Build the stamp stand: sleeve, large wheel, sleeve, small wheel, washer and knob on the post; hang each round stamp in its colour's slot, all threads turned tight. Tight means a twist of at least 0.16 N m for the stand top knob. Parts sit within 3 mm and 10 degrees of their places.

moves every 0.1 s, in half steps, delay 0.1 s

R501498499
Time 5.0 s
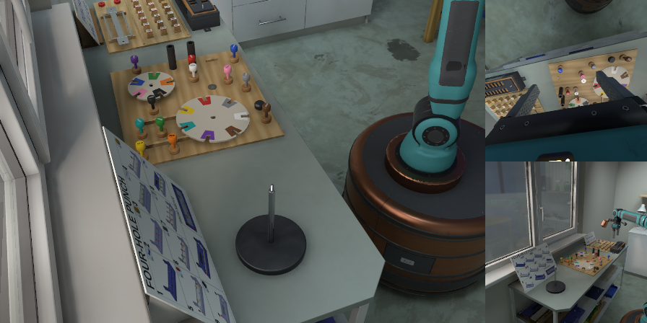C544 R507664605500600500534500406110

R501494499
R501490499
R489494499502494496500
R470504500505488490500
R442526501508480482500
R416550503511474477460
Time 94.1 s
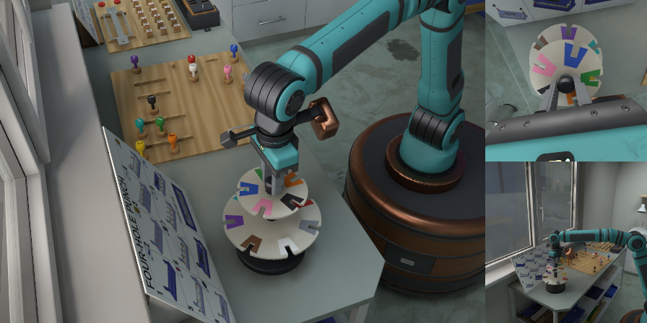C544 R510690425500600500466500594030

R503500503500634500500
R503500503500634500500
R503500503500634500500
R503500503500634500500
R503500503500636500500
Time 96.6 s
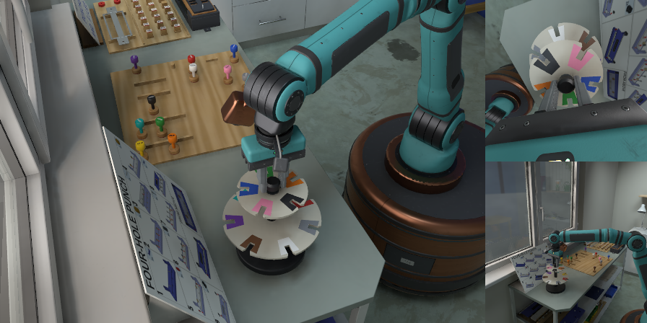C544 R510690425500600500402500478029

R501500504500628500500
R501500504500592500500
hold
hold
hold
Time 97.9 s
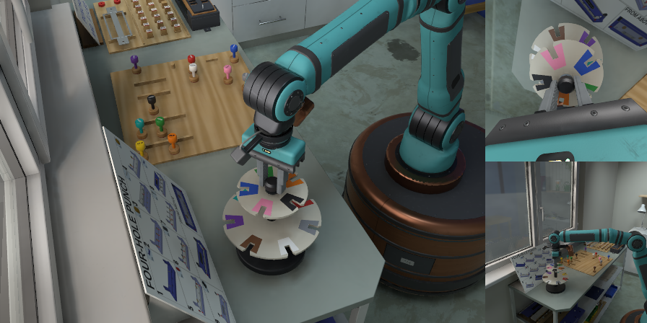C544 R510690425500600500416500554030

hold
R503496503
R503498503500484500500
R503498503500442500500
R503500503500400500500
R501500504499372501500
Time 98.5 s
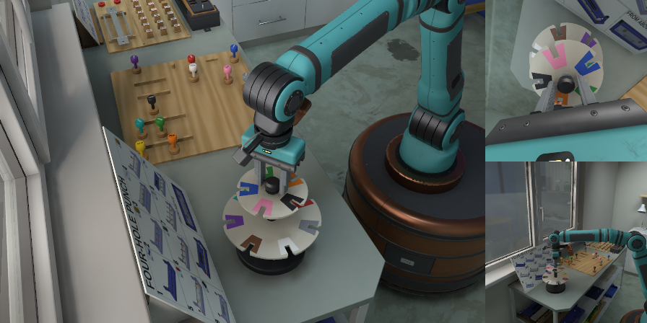C544 R510690425501600500411501545039

R503498503499362501500
R501496504499360501500
R501496501500358500500
R501498501500358500500
R501498501500358500500
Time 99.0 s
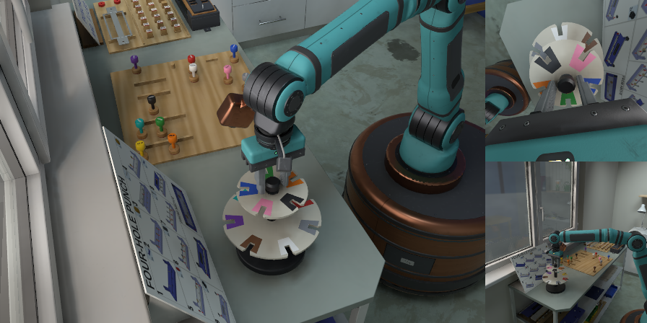C544 R511690425501600500412500452039

R501496501499358501500
R501496504499358501500
R501496504499358501500
R501496504499358501500
R501496501500360500500
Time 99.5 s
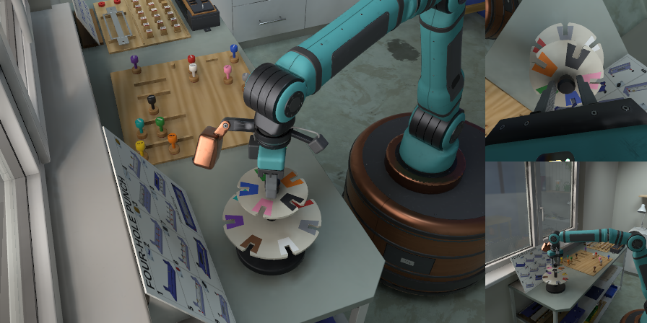C544 R511690425500600501496501400039

R501498501499360499500
R501498501499358499500
R500498503499358499500
R501496504500358500500
R503496503500358500500
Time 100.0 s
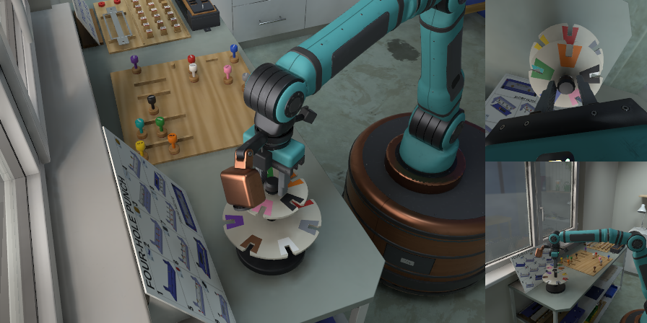C544 R511691425500600500584500445039

R501496501500358500500
R501496501499358499500
R500498503499358499500
R500498503499360499500
R501498501500360500500
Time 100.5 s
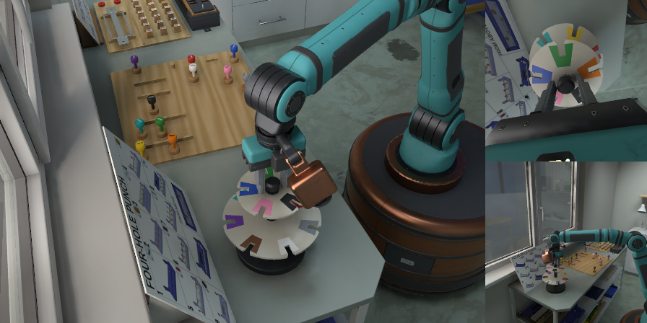C544 R511690425500600500590500544039

R501496501500358500500
R503496503500358500500
R503496503500358500500
R503498503500358500500
R501498501500376500500
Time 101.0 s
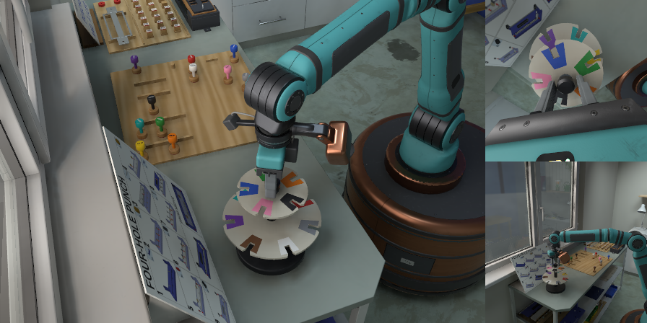C544 R511690425500600499509501600039

R500498503501418501500
R500496503501460501500
hold
hold
hold
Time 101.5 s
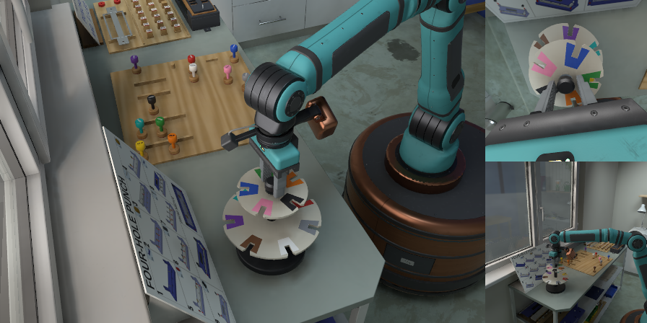C544 R511690425500600500454500589039

R501498501500500500460
hold
hold
hold
R501498504500504500500
R501498504500534500500
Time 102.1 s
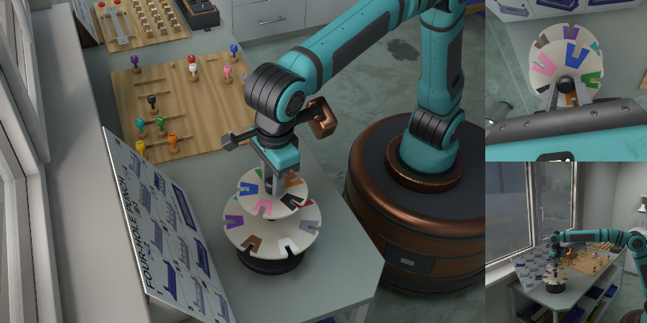C544 R511690425500600500454500589030

R501498504500576500500
R500498503500610500500
R501498501500626500500
R501498504500632500500
R501498504500634500500
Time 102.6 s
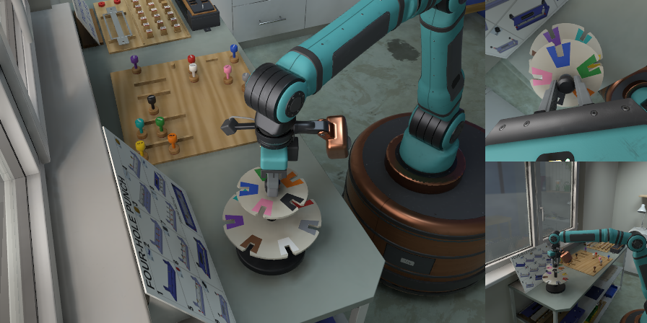C544 R511690425500600500514500599030

R501498504500632500500
R501498504500632500500
R501498504500632500500
R501498504500634500500
R501498504500634500500
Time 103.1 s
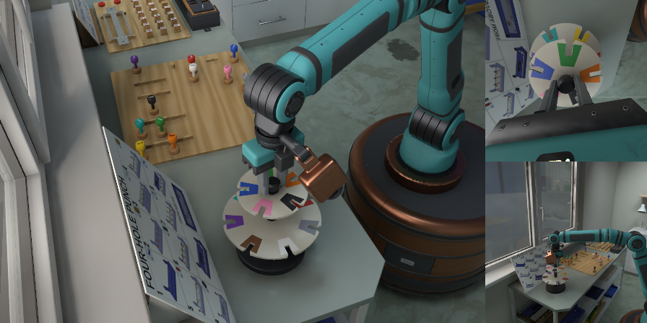C544 R511690425500600500589500545030

R501498504500632500500
R501498504500632500500
R501498504500632500500
R501498504500634500500
R501498504501632501500
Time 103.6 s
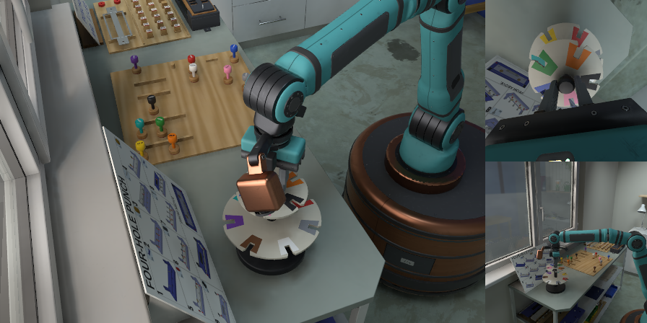C544 R510691425500600500588500453030

R501498504501632501500
R503498503501632501500
R503498503500634500500
R503498503500634500500
R503498503500632500500
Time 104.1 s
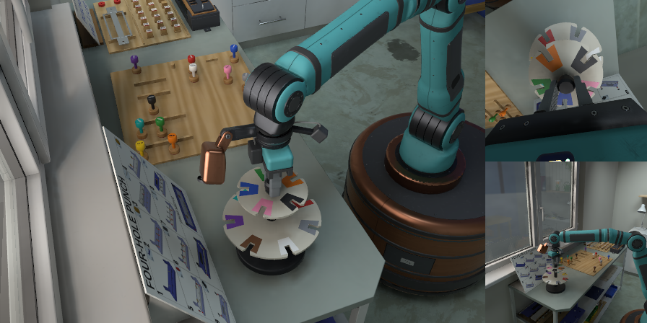C544 R510691425500600500511500401030

R503498503500632500500
R503498503501632499500
R503498503501632499500
R503498503501632499500
R503498503500632500500
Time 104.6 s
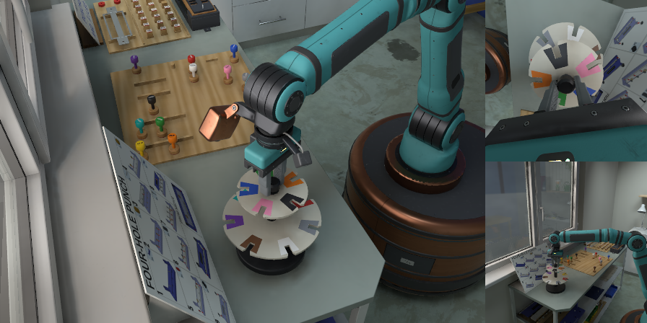C544 R510691425500600500425500434030

R503498503501632499500
R503498503501632499500
R503498503501632499500
R503498503500630500500
R503498503500598500500
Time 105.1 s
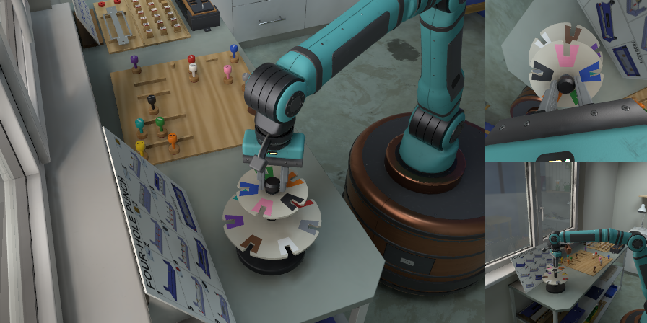C544 R510691425500600500403500523030

R503498503500556500500
hold
hold
hold
hold
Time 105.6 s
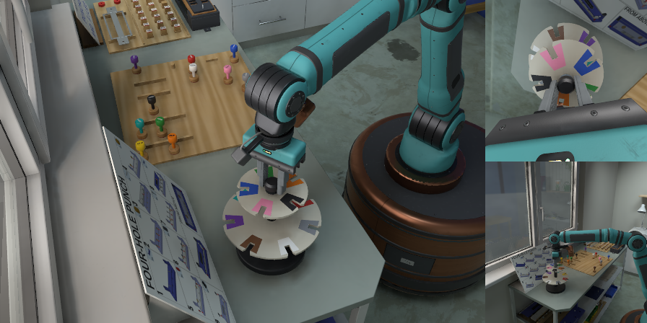C544 R511691425499600500416500555030

R501496501500500500500
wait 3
R501496501500500500510
R501496501500500500509
hold
R501498504
R501498504500490500500
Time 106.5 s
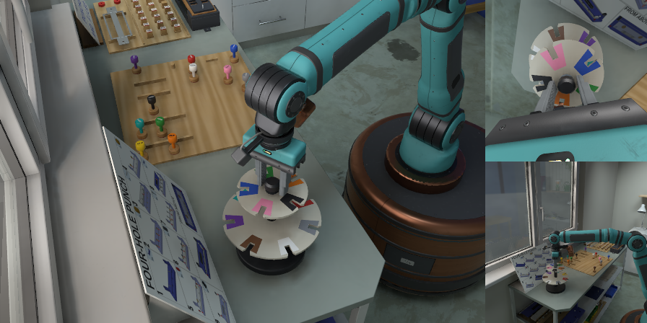C544 R511691425500600500416500555039

R501498504500450500500
R501496501500406500500
R501496501500376500500
R501496501500362500500
R503498503500360500500
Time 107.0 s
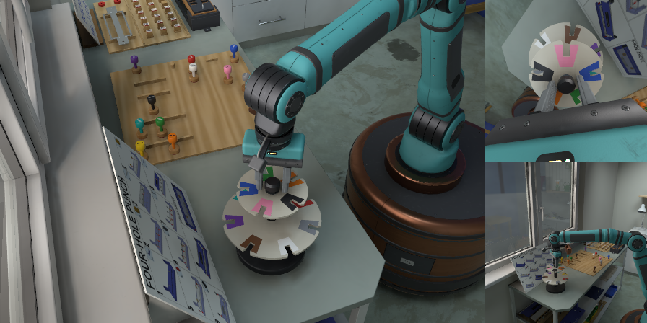C544 R511691425500600500400500506039

R501498504500358500500
R501498504500358500500
R500496503500358500500
R501496501500358500500
R501496501500358500500
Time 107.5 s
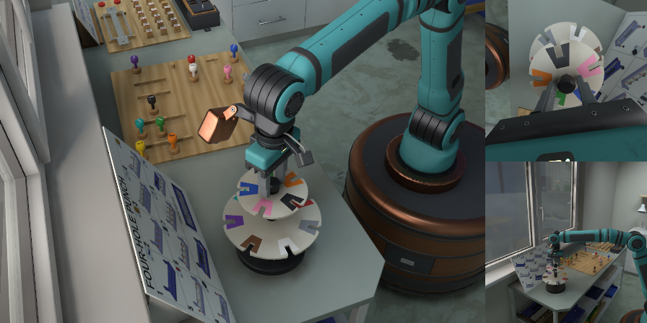C544 R510691425500600501444501417039

R501496501497358500500
R501496501497360500500
R501496504497360500500
R503498503500358500500
R503498503500358500500
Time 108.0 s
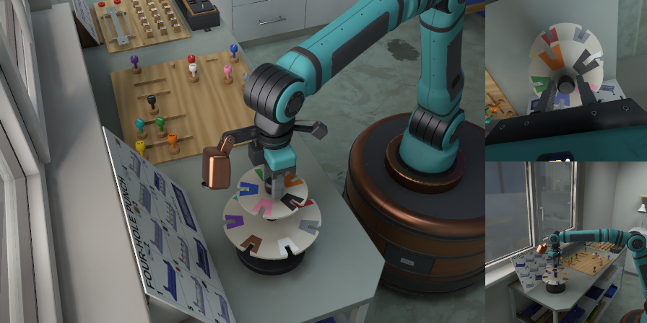C544 R511691425500600500541500409039

R501498501500358500500
R500496503499358499500
R500496503499358499500
R500496503499360499500
R501498501500360500500
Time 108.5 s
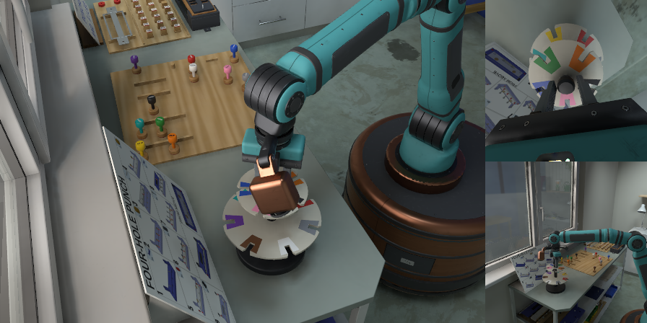C544 R511691425500600500599500489039

R501496501500360500500
R503496503500358500500
R501496504499358499500
R501498504499358499500
R501498501500358500500
